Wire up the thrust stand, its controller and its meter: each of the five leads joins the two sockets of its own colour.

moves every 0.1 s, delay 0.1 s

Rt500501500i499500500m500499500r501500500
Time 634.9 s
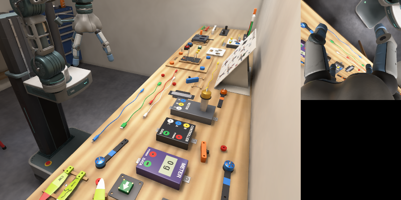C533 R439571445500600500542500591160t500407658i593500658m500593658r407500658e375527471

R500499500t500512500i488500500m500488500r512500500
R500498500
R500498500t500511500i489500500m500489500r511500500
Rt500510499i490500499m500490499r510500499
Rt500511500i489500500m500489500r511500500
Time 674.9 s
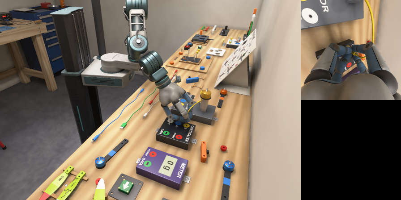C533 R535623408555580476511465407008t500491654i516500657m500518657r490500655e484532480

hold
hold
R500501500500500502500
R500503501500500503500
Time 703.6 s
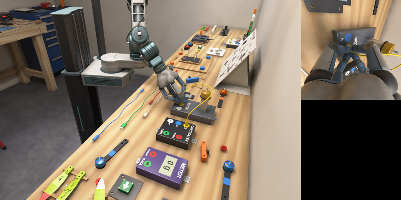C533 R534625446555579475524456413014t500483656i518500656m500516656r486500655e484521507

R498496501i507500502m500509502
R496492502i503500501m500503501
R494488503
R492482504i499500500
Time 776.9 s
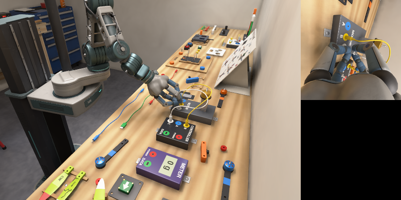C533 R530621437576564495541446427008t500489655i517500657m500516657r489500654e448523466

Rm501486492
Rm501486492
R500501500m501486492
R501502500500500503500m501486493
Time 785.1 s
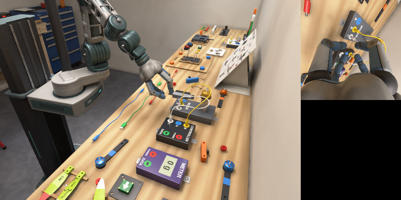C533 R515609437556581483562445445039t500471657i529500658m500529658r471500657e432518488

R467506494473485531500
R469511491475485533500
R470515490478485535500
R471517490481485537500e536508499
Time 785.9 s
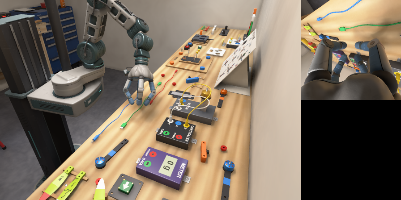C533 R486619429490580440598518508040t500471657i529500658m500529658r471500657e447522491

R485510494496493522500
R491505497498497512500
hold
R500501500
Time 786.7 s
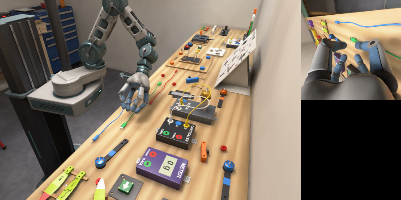C533 R478624425471568433584551516040t500471657i529500658m500529658r471500657e461528490

R494507491t500504498i492500497m500492497r508500497
R490512485t500501500i498500499m500497499r502500499
R487516481t500503499i495500498m500494498r505500498
R487516482t500503499i495500498m500495498r505500498
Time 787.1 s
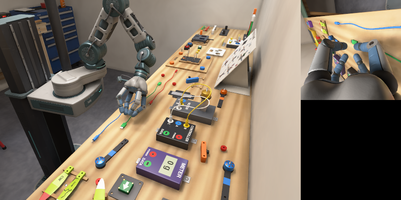C533 R474629419471568433584551515033t500473656i525500656m500524656r475500656e463529485

R490514485t500500501i502500502m500503502r498500502
R494512490t500500501i500500501m500500501r499500501
R497509494t500501501i501500502m500500502r499500502
R499506497t500509501i498500501m500497501r502500501
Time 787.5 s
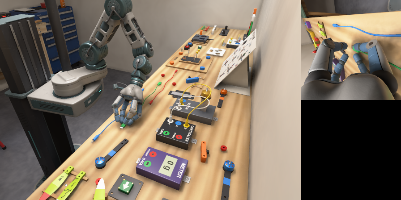C533 R471634415471568433584551515030t500474657i524500656m500523657r476500656e466531481

R500505499t500506501i497500501m500497501
R500504500i502500501m500502501r503500501
R500504499500499501500t500503499m500502500r504500500
Rr505500500
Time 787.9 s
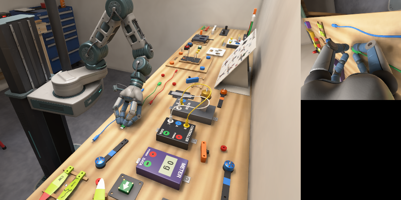C533 R471634415471568433584551515023t500480658i522500657m500522657r478500657e466531481

Ri498500500m500497499r502500499
Rt500504498i494500498m500493498r505500497
Rt500504498i492500498m500491497r505500497
Rt500504498
hold
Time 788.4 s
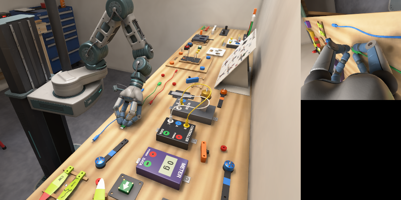C533 R471635414471568433584552516017t500485656i522500656m500521657r484500655e466532481

hold
hold
Ri493500497
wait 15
R500500500
R500497499
R499491497500499500500
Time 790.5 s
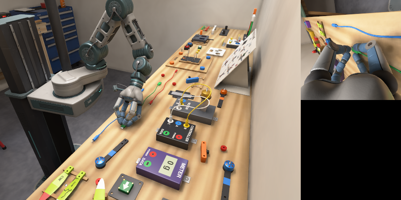C533 R471634415471568433584552516016t500487655i522500657m500521657r486500654e466532481

R499487494500497500500
R499487484501493500500
R500488473502488499500
R505489468502485499500
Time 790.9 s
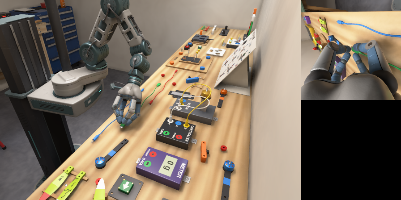C533 R471629408478569431582551526015t500487655i522500657m500521657r486500654e459527478

R511490468502484500500
R518491470501484500500
R522491472500484499500e490496490
R524491473500484499500
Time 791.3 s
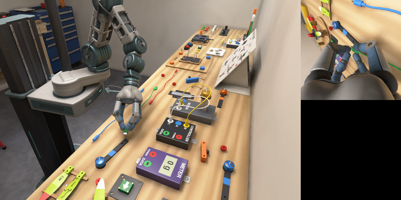C533 R477625396493571430575550543015t500487655i522500657m500521657r486500654e455524473

R525491474499483499500
R527494473499483499500
R527495474499483499500
R526497475498484499500
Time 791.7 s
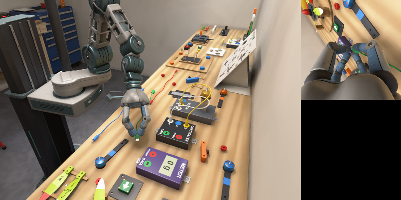C533 R490622383513570430560550562015t500487655i522500657m500521657r486500654e453523465

R524499477498485499500
R519503483498489499500
R512507490499493499500
R506509496500496500500
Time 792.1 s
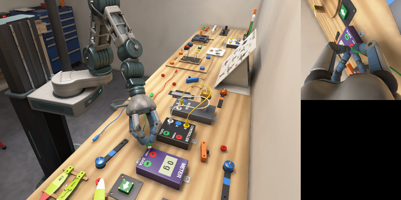C533 R498622375524568431550552569015t500487655i522500657m500521657r486500654e455523459

R502508499
R500506500t500497501i495500498m500495498r498500501
Rt500493502i499500500m500499500r494500502
R500502500499500500500t500490503i502500501m500502501r491500503
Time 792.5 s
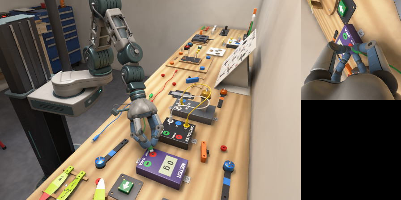C533 R499625375526568432549552570017t500485655i522500657m500521657r485500655e456525455

R500502501498500499500t500492502m500503501r492500503
R499503502495500498500m500502500
R498504503493500497500i501500500m500502500r497500501
R499504503492500497500
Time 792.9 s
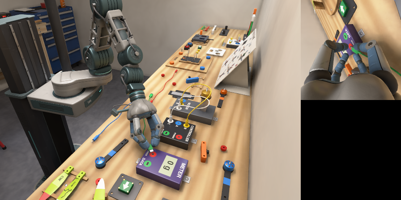C533 R499626375528564428550554568029t500476658i524500658m500524658r477500658e457525455

R499502502493500497500i501500500
hold
R500501501
hold
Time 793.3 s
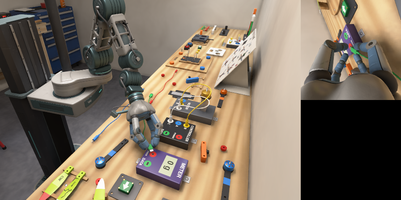C533 R499626376530557424551558563030t500476658i525500658m500525658r476500658e460527455

Ri499500500
hold
Rt500506500i494500500m500493500r507500500
Rt500503500i497500499m500497499r503500499
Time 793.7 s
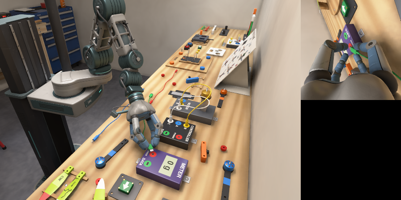C533 R499627376530557424551558563029t500476658i524500658m500525658r476500658e460527455

Rt500504498i494500497m500493497r507500497
Rt500504496i489500494m500489494r509500494
Rt500506496i487500493m500487493r511500494
hold
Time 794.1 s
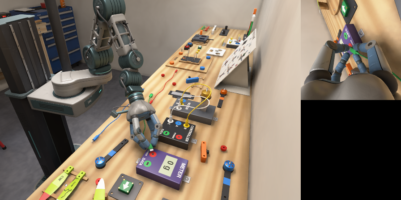C533 R499627376530558424551558563020t500482655i522500657m500522657r485500654e460527455

Rt500502499r504500498
Ri488500495
hold
hold
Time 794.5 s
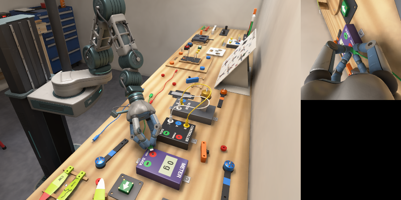C533 R499627376530557424551558563017t500485653i522500657m500521656r490500652e460527455

hold
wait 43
R500499500
R500496500
R499492500
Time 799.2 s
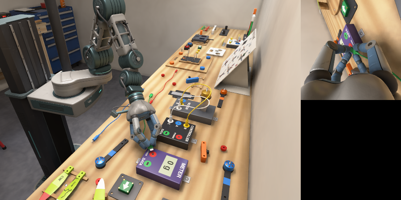C533 R499626376530557424551558563017t500485653i522500657m500521656r490500652e459527456

R496488500501502498500
R491485500503504494500
R478484501509508485500e470488514
R464485502515513477500e461487517
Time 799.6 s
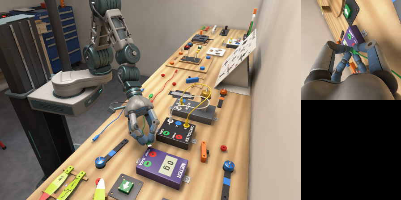C533 R496621376530558424558551563017t500485653i522500657m500521656r490500652e456524458

R456484501519516472500e461489518
R455484497521518470500e465494516
R455483490522519469500e475497506
R455482484523520470500e484497492
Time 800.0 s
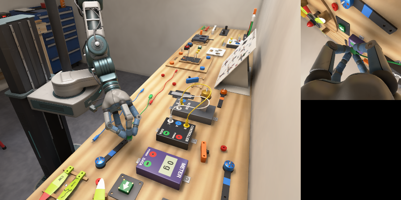C533 R475613375540564434587496549017t500485653i522500657m500521656r490500652e437520466

R460484473525520472500e491499477
R467485467526520473500
R481488465526521474500
R498493466527522476500
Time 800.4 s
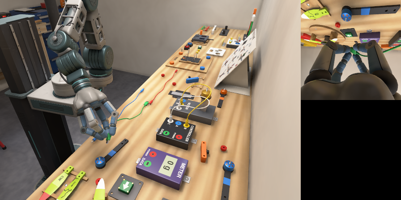C533 R462607365547568445587453516017t500485653i522500657m500521656r490500652e435520458

R520499477528522477500
R536504488528523478500
R545509497528523480500
R546513502529523481500
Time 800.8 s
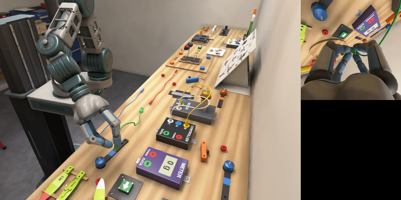C533 R473607357555572457563431465017t500485653i522500657m500521656r490500652e435522443

R543519504530524482500
R539523504529523483500
R528525503523517488500
R517523502515511492500
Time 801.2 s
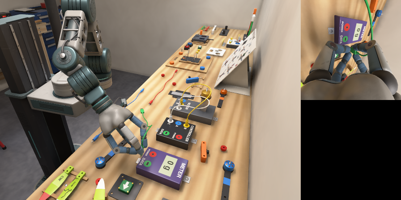C533 R491616359561574470527445421017t500485653i522500657m500521656r490500652e439525433

R507516502507506496500t500501500m500488495r501500500
R502509501
R500504501i487500494
R499502500500500500500r501500500
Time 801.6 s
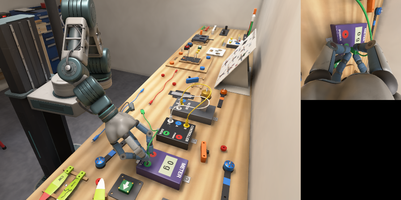C533 R494622359562573472519452414017t500486654i522500657m500521656r490500652e440528427

R499500500t500501500m500487495
hold
Rm500487494r501500499
Rt500501500i486500494r502500499
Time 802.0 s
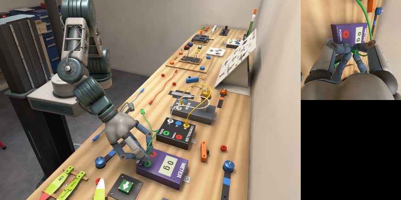C533 R494623359562573472519452414016t500486654i522500657m500521657r490500652e440528427

Rm500487494
hold
Rt500501499
hold
hold
Rt500501500
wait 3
Rm500486494
hold
hold
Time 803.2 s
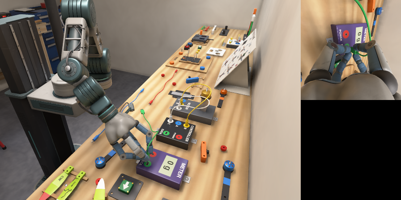C533 R494622359562573472519452414016t500486654i522500657m500521657r491500652e440528427

hold
hold
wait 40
R500502500498501500500
R500504500496501501500
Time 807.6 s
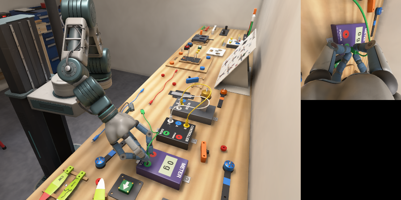C533 R494623359562573472518452415016t500486654i522500657m500521657r491500652e440528427

R501506501496501501500
R500507501497501501500
R500507500
R500505500
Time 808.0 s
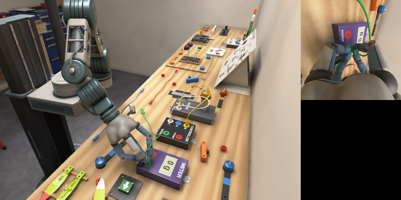C533 R494626359561573467518447417016t500486654i522500657m500521657r491500652e441529427

R500504500
Rt500496502i494500498m500495498r494500503
R500503500500500500500i495500499m500496499r493500504
Rt500496502m500496498
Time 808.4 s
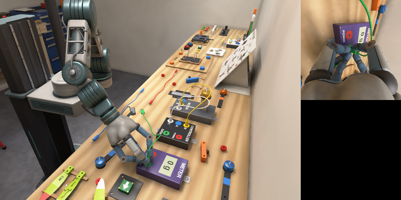C533 R494626359561572467518447417018t500485655i523500657m500521657r489500653e441529427

Rt500501500i489500496m500490496r501500500
Rt500504498i484500493m500485493r508500496
hold
Ri485500493
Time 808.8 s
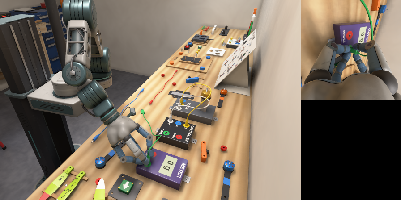C533 R494627359561572467518447417016t500486655i522500658m500521657r489500653e441529427

hold
Rt500495502i495500498m500496498r493500503
hold
Rt500496502
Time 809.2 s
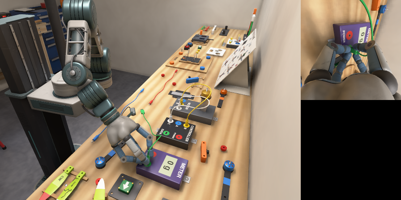C533 R494627359561572467518447417018t500485655i523500658m500522657r489500653e441529427

Rt500501500i490500496m500491496r501500500
Rt500504498i485500493m500486493r508500496
Rm500485493
Ri485500493m500486494
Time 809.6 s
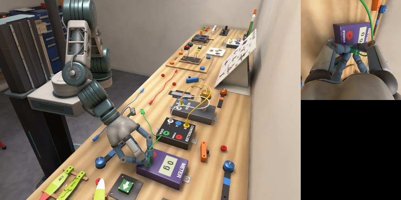C533 R494627359561572467518447417016t500486654i522500657m500521657r490500653e441529427

hold
Rt500496502i493500497m500494498r495500502
Rt500495503i495500498m500496499r493500503
Rr494500503
Rt500501500i490500496m500491496r501500500
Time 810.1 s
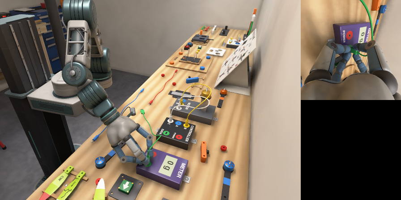C533 R494627359561572467518447417019t500484655i523500658m500522657r486500654e441529427

Rt500504498i485500493m500486493r508500496
Rm500485493r508500496
Ri485500493
Rt500501500i486500494m500487494r502500499
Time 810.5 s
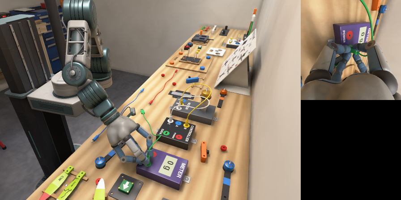C533 R494627359561572467518447417015t500487654i522500657m500521657r490500652e441529427

Rt500495502i495500498m500496498r493500503
hold
Ri494500498r495500503
Rt500501500i488500495m500489496r503500499
Rt500504498i485500493m500485493r508500496
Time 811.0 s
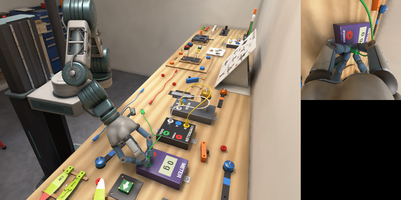C533 R494627359561572467518447417019t500484655i523500658m500522657r485500655e441529427

Ri485500493m500485494r508500496
Rm500486494
hold
Rt500496502i494500498m500495498r494500503
Rt500495502i495500498m500496498r493500503
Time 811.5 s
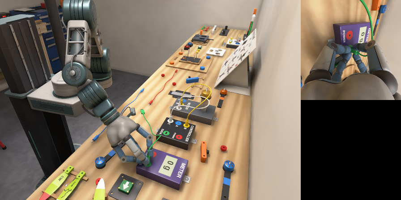C533 R494627359561572467518447417015t500487654i522500657m500521657r491500652e441529427

Rt500496502r494500503
Rt500501500i489500496m500490496r501500500
Rt500504498i484500493m500485493r508500496
hold
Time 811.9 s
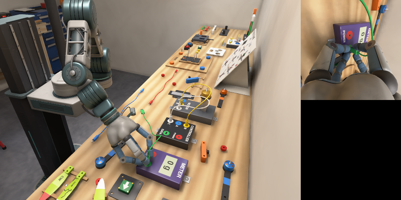C533 R494627359561572467518447417018t500484655i523500658m500521657r486500655e441529427

Rt500503499i485500493m500486494
hold
Rt500495503i495500498m500496499r493500503
hold
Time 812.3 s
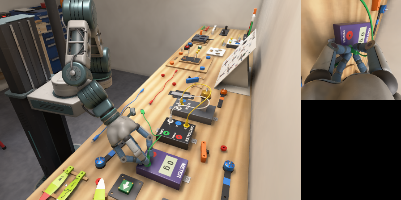C533 R494627359561572467518447417015t500487654i522500658m500521657r490500652e441529427

Rr494500503
Rt500500499i490500496m500491496r501500500
Rt500503498i485500493m500485493r508500496
Rr509500496
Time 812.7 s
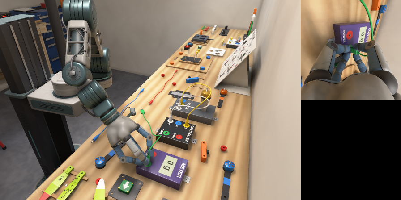C533 R494627359561572467518447417017t500485655i522500658m500521657r487500654e441529427

Rt500503499i485500493
Rr503500498
Rt500496502i493500497m500494497r495500502
Rt500495502i495500498m500496498r493500503
hold
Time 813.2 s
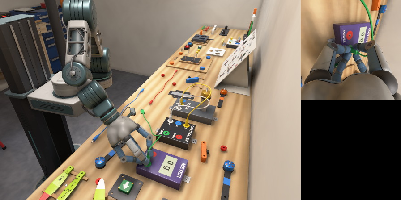C533 R494627359561572467518447417017t500485655i522500657m500521657r489500653e441529427

Rt500500501i490500496m500491496r501500500
Rt500503498i485500493m500485493r507500496
Rt500504498r508500496
Rt500503498
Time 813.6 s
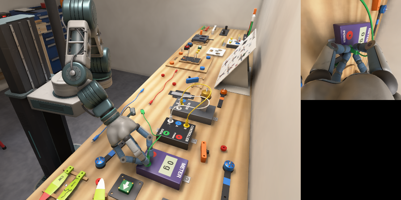C533 R494627359561572467518447417016t500486654i522500657m500521657r490500653e441529427

Rm500486494
Rt500496502i493500497m500494497r495500502
Rt500495502i495500498m500496498r493500503
Rt500496502r494500503
Rt500500501i490500496m500491496r501500500
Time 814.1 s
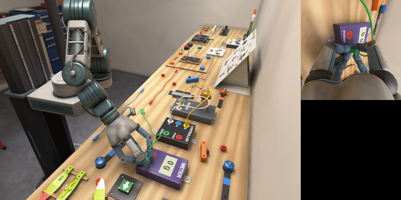C533 R494627359561572467518447417019t500484655i523500657m500522657r486500655e441529427

Rt500503499i485500494m500486494r507500497
Rt500503498i485500493m500485493r508500496
Rt500503498m500486494
hold
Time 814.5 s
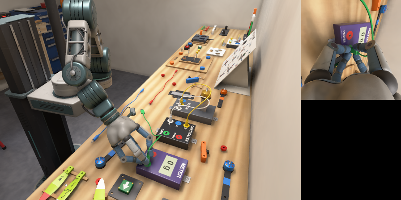C533 R494627359561572467518447417015t500487654i522500657m500521657r491500652e441529427

Rt500496502i493500497m500494498r495500502
Rt500495502i495500498m500496498r493500503
Rt500496502m500495498
Rt500500501i490500496m500491496r500500501
Rt500503499i485500494m500486494r507500497
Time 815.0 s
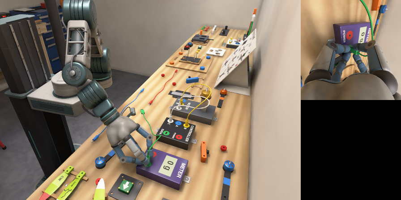C533 R494627359561572467518447417019t500484655i523500657m500522657r485500655e441529427

Rt500504498i485500493m500485493r508500496
Rm500486494
Rt500509495i474500486m500474486r515500491
Rt500511494i470500483m500471483r517500489
